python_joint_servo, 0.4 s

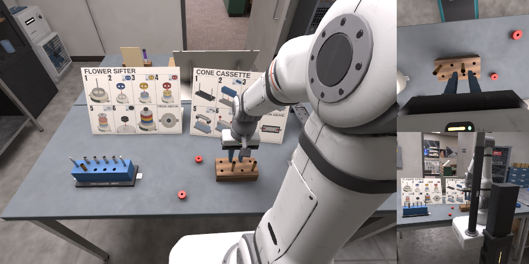R joints 1 3 138 0 39 1, 383 -6 134, 0 0 -100, 4 100 0, 23. Torso joints 553. Base. Camera 3 145 684, 68 -4 -73, -6 -100 0
arm.servo_j([0.021, 0.055, 2.404, 0.003, 0.680, 0.018])
arm.gripper.move(0.023)
torso.move(0.553)
base.move(0.000, 0.000, 0.000)

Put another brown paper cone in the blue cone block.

arm.servo_j([0.020, 0.086, 2.418, 0.002, 0.634, 0.020])
base.move(0.000, 0.000, -0.001)
